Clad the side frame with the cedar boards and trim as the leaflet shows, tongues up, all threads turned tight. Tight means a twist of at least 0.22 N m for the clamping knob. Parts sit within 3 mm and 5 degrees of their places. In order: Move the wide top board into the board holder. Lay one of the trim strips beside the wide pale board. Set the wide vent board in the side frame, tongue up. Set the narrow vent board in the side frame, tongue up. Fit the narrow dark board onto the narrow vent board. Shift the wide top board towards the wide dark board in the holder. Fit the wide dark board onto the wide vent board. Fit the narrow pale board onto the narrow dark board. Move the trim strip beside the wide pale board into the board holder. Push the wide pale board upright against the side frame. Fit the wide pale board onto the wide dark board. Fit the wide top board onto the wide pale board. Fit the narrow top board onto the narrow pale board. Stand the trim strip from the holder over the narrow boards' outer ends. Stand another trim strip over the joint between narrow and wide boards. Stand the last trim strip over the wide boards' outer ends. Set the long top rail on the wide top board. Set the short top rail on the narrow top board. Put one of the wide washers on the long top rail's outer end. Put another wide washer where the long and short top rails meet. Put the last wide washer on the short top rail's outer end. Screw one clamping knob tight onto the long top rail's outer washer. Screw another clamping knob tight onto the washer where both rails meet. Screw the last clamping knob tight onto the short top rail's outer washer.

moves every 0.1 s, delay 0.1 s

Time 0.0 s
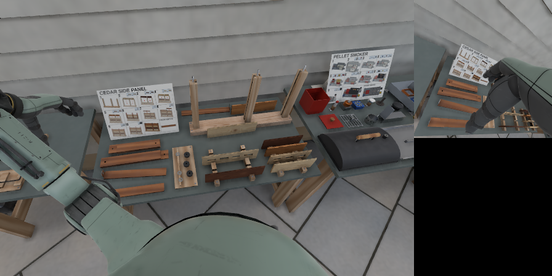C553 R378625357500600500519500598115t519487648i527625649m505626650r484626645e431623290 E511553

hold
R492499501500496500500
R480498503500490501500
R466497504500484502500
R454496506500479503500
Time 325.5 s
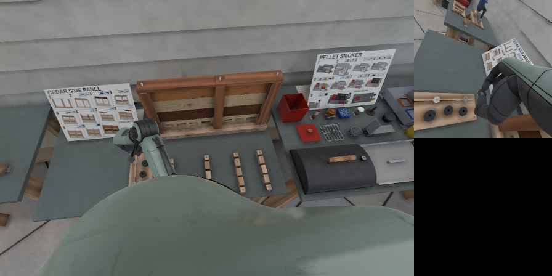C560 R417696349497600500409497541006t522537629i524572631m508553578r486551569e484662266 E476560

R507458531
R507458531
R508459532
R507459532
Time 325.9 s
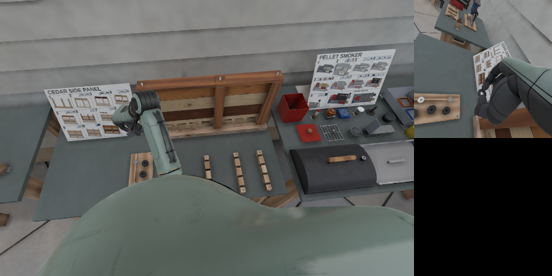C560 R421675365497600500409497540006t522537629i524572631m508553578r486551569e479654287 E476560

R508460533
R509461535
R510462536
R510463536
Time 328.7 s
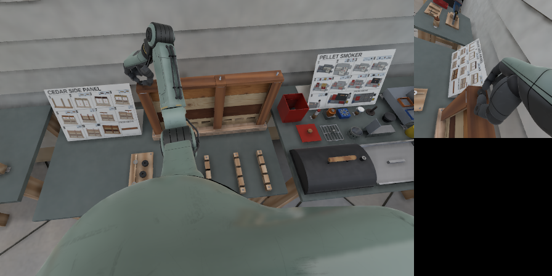C560 R432652404497600500409498541006t523537629i524572631m508553578r486551569e479630319 E476560

R500487500m500499503
R500487500r500499503
R500488500m500500502
R500490500
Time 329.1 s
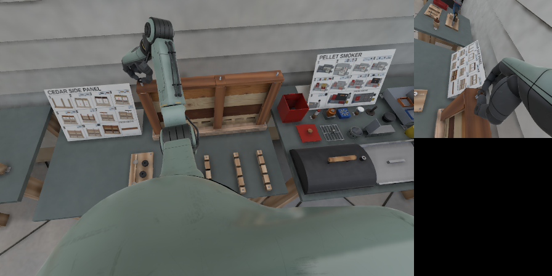C560 R432648404497600500409498541006t523537629i524572631m508553580r486550571e479629321 E476560

R500494500
hold
hold
hold
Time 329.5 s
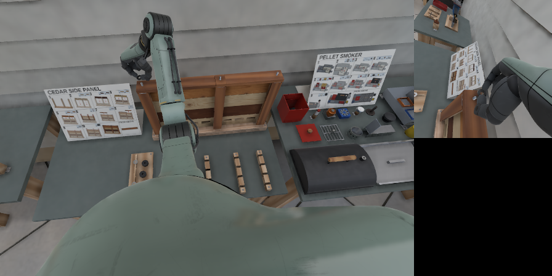C560 R432645404497600500409498541006t523537629i524572631m508553581r486550572e478628321 E476560

R500508501
R500514501
R500515500
R500511500
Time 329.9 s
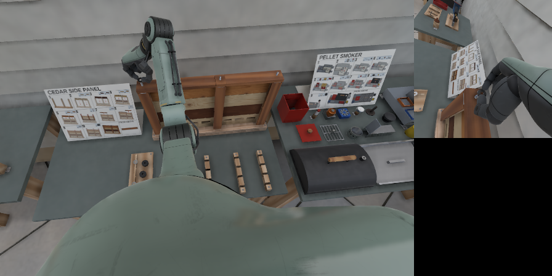C560 R432650404497600500409498541006t523537629i524572631m508553581r486550572e479629320 E476560

R500507500
R500504500
R500503500
R499503500
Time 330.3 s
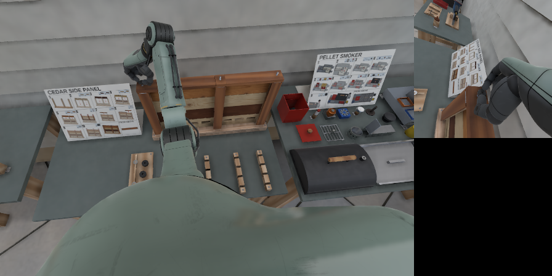C560 R432652404497600500409498541006t523537629i524572631m508553581r486550572e479630320 E476560

hold
hold
hold
R501505500
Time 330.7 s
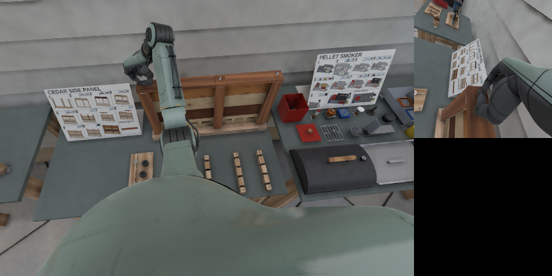C560 R432652404497600500409498541006t523537629i524572631m508553581r486550572e479630319 E476560

R501510500
R500508500
R500503500
hold
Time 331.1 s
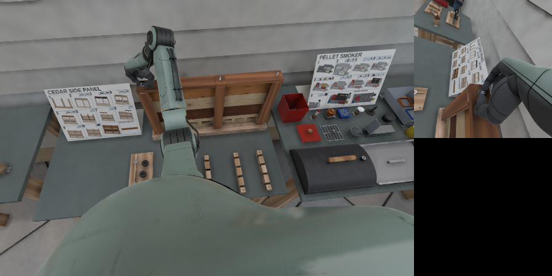C560 R432655404497600500409498541006t523537629i524572631m508553581r486550572e479631319 E476560

hold
hold
R500499500m500500501r500500501
Rt500501500i500499500
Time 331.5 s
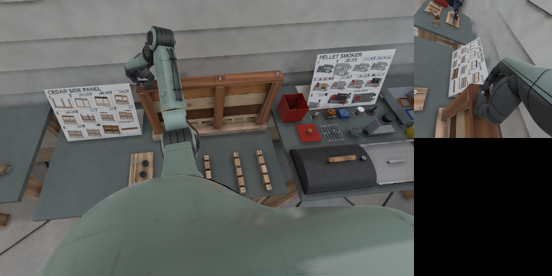C560 R432655404497600500409498541006t523537629i524572631m508553581r486550572e479631319 E476560

Rt500499500i500501500m500500499r500500499
Rm500500499r500500499
Ri500501500
Rt500498500i500502500
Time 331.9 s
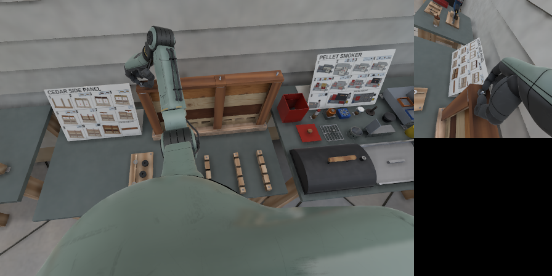C560 R432655404497600500409498541007t523537629i524573631m508553581r487550572e479631319 E476560

Rt500497500i499504500m500500502r500500502
Ri500504500m500499505r500499504
R500499500t500499500i500503500m500499506r500499506
R500490500m500500505
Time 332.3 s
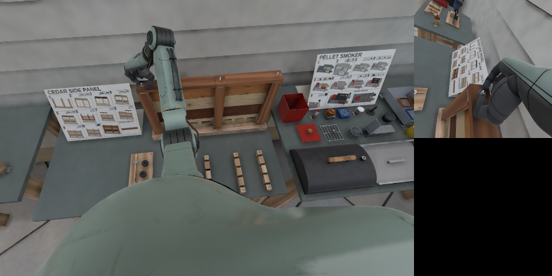C560 R432655404497600500409498541011t523534629i524577631m508552585r487549575e479631319 E476560

R500477500m500500503r500500503
R497473493500502500500m500500502r500500502
R493477483500505500500
R488494470501509500500
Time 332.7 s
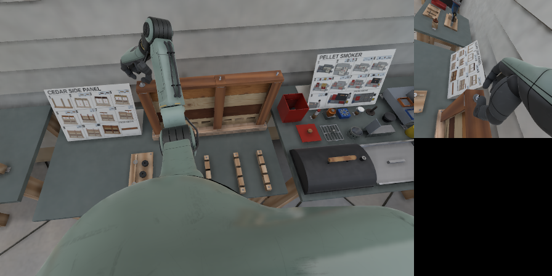C560 R431646402497600500410497543012t523534629i524578631m508552589r487548579e478630320 E476560

R484514461501512500500
R482528457500513500500
R483532457500513499500
R485535460500513499500
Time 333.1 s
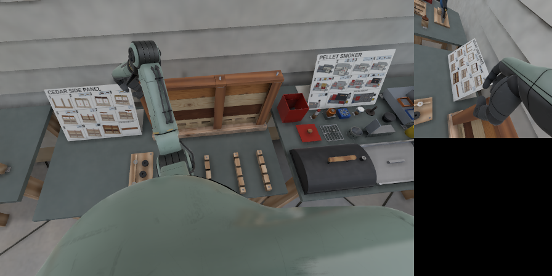C560 R424653386497600502419496559012t523534629i524578631m508552589r487548580e476642306 E476560

R487538462500513500500
R489541464500513500500
R491543466500513500500
R492544468500513500500
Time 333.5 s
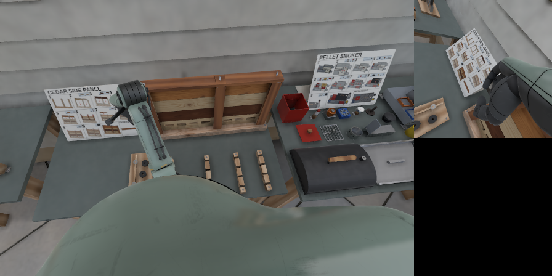C560 R419670369498600503433497574012t523534629i524578631m508552589r487548580e476655284 E476560

R492544469500513500500
R492544469499513500500
R493544469499513500500
R493545469500513500500
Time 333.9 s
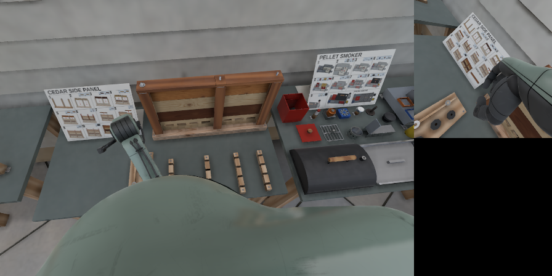C560 R415689356499600503449497586012t523534629i524578631m508552589r487548580e480662266 E476560

R492545468500513500500
R492544468500513500500
R492545469500513500500
R493545470500513501500
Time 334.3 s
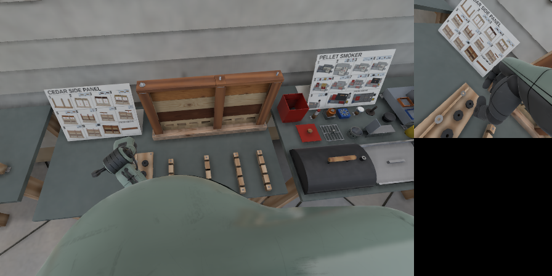C560 R412709342500600503468497595012t523534629i524578631m508552589r487548580e485664253 E476560

R493544470500513501500
R493546472500512500500
R494548477500510500500
R496542485499506501500
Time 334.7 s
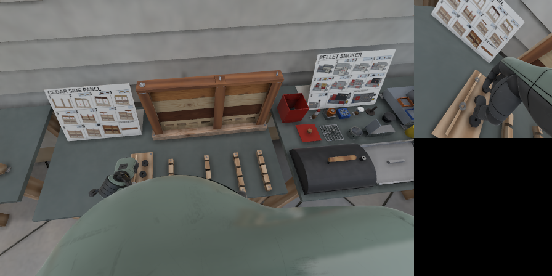C560 R409732328501600503488497599012t523534629i524578631m508552589r487548580e487665249 E476560

R498532493499503501500
R500518498
R500506500
R500500500
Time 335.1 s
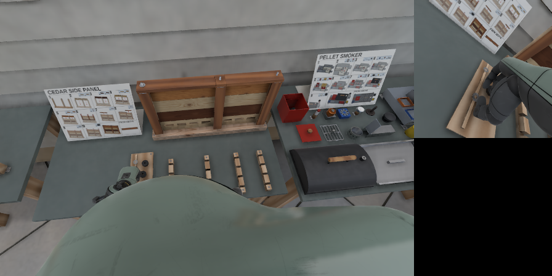C560 R408741326500600503490497599012t523534629i524578631m508552589r487548580e486664250 E476560

hold
hold
R500507500
R500516501
R500519500
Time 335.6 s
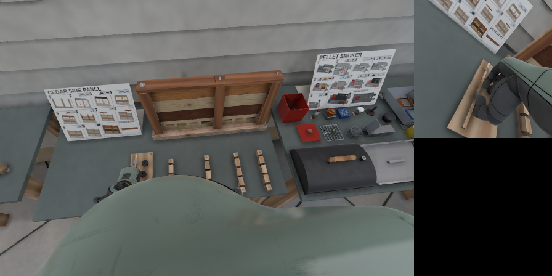C560 R408743326500600502490498599012t523534629i524578631m508552589r487548580e486664250 E476560

R500516500
R500510500
hold
Rt499500500
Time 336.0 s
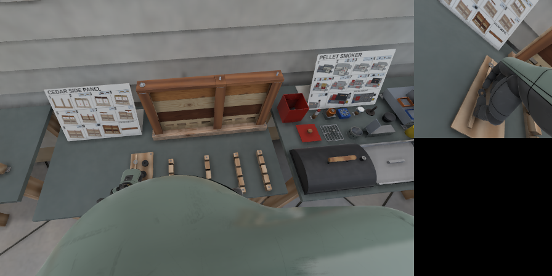C560 R408749326500600502490498599011t523534629i524578631m508552589r487548580e484664251 E476560

hold
Rt500501500i500499500
Rt500504500i500496500
R500500500500500501500t500505500i500495500
Ri500495500
R500500500500500500500i500498500
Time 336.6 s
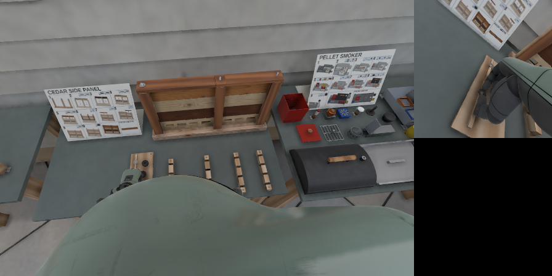C560 R408749326499600502490497599007t522538629i524575631m508552589r487548580e484664251 E476560

Rt500499499i500498499r500500499
Rt501500498i501497498m500500497r500500497
Rm500500496r500500496
Rt500503499i500496499m500500496
